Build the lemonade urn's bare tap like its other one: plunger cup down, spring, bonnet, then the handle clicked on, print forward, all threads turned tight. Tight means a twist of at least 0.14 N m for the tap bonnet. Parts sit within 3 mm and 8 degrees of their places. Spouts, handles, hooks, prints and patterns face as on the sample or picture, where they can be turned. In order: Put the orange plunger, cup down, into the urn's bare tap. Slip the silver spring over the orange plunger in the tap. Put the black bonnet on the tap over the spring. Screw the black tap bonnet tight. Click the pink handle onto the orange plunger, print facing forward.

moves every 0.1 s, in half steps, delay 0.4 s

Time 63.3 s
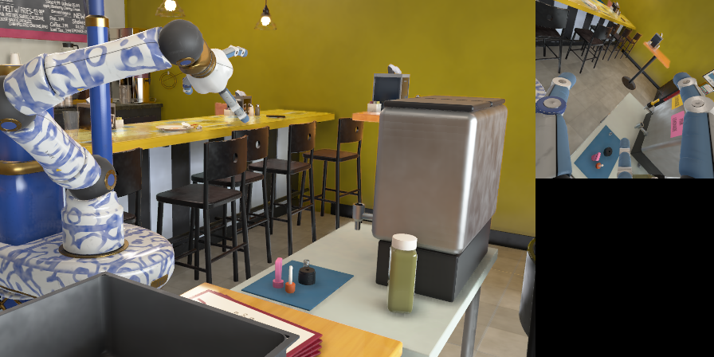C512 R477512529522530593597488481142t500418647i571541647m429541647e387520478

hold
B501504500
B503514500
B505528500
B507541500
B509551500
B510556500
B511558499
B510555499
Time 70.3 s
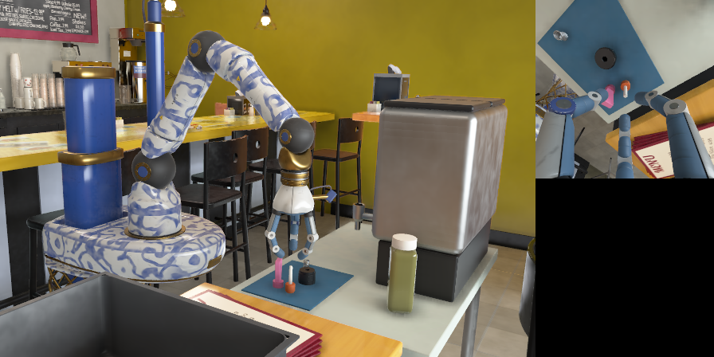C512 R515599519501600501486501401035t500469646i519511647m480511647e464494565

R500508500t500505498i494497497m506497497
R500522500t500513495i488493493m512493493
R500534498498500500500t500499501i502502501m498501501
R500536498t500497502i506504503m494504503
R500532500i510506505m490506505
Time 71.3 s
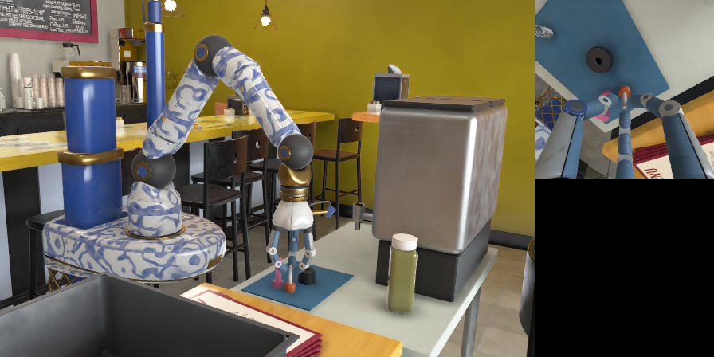C512 R515607519500600499486500401023t500480646i516510646m484510646e468496564

hold
Rt500502500i498498500m503498500
Rt500505500i496497500m504497500
Ri495497500m505497500
Rt500505500i495497500m505497500
Rt500505500i495497500m505497500
Rt500505500i495497500m505497500
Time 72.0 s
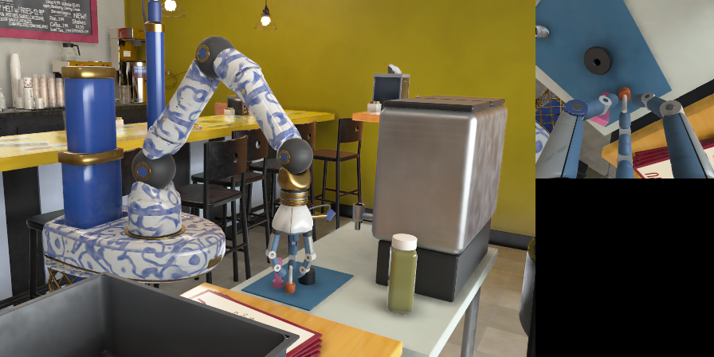C512 R515608518501600499486499401020t500482646i516509647m485509647e469496564

Rt500505500i495497500m505497500
Rt500505500i495497499m505497499
Rt500502499i496498498m504498498
Rt500506496i490495494m510494494
Rt500511493i485491489m515491489
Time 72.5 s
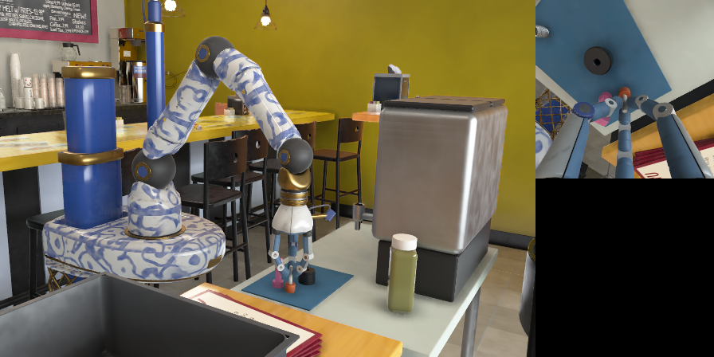C512 R515608518501600499486499401006t500489647i509505647m491505647e469496564

Rt500513492i483491488m517490488
R500496500t500512493i484491489
R500482502
R503460503500498500500i485491490m516491489
R511436510500492500500
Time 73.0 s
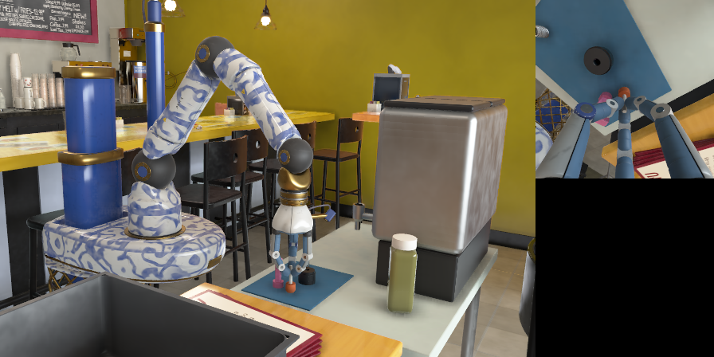C512 R515608518501600499486499401002t500491646i508504646m492504646e469496564

R519420518500486500500
R524418525500476502500
R528426530502466501500
R533434535502462500500
R536438539500462500500
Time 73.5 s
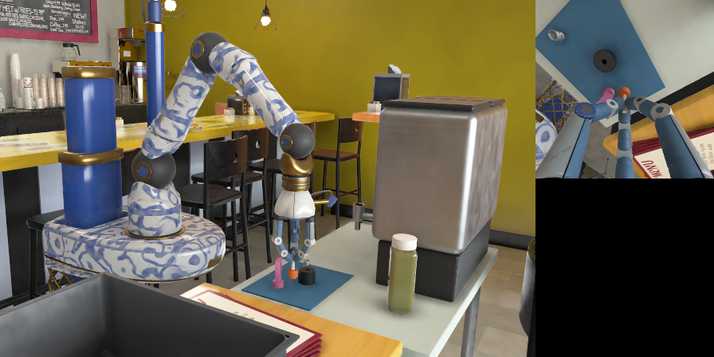C512 R517596520501600499491499400002t500491646i508504646m492504646e464493567

R541442542500462500500
R546448545500462500500
R546452547500462502500
R547454551502462501500
R549458552502462500500
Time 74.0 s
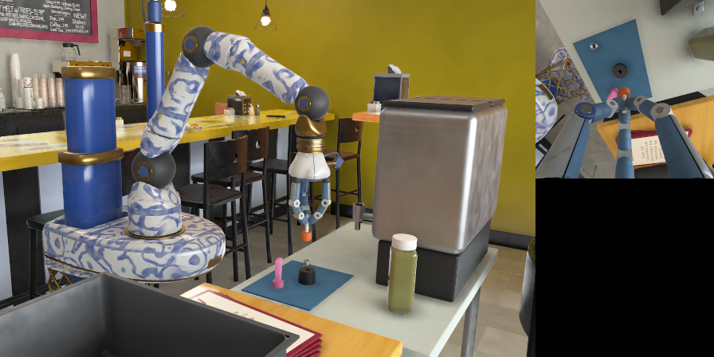C512 R526578530501600499524499403002t500491646i508504646m492504646e460490571

R549462552502462500500
R550468554500462500500
R552472555500462500500
R555474557500460500500
R555478557502462500500
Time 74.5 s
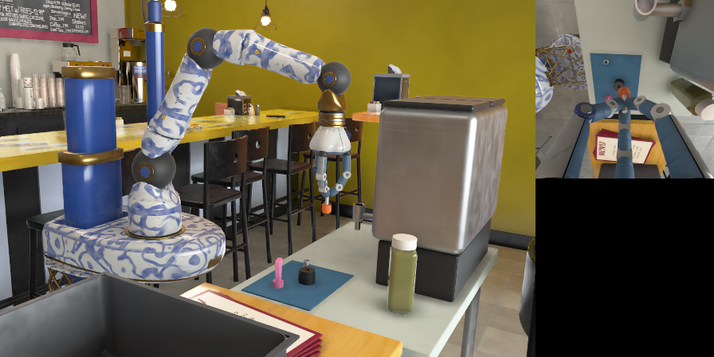C512 R538566543500600500556500417002t500491646i508504646m492504646e464492573

R555484557502468500500
R553488557501474498500
R544492545500484498500
R533496533
R516498517
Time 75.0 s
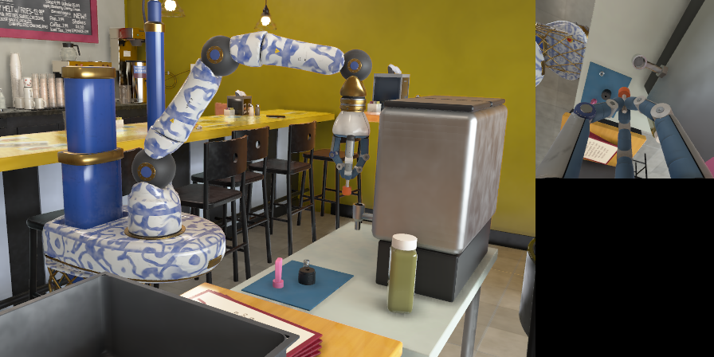C512 R552560558500600500580500440002t500491646i508504646m492504646e473497575

hold
hold
hold
R500516500
R500530500
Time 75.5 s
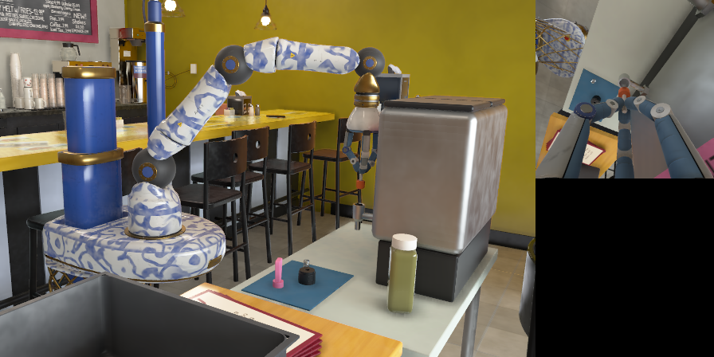C512 R559559566501600500584499446002t500491646i508504646m492504646e479501577

R500540498
R500540498
R500534500
R500524500
R498520500
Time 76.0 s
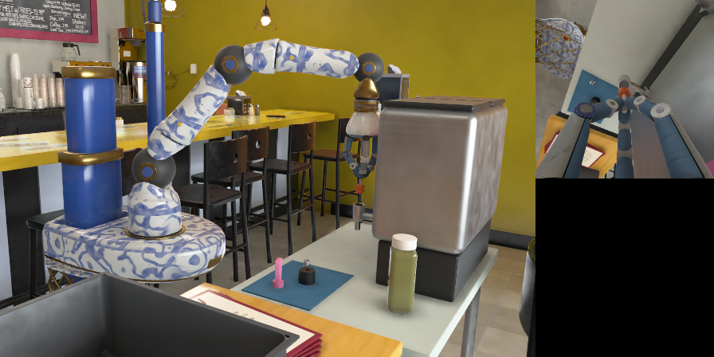C512 R559564566501600500584499446002t500491646i508504646m492504646e478501577

R498518500
R500518500
R500518500
R498520500
R499520502
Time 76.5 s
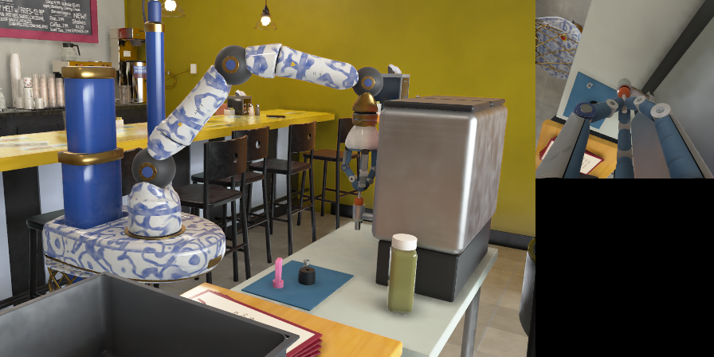C512 R559571566501600500584499446002t500491646i508504646m493504646e479501577

hold
R500506500
hold
hold
R500502500t500506497i492495495m508495495
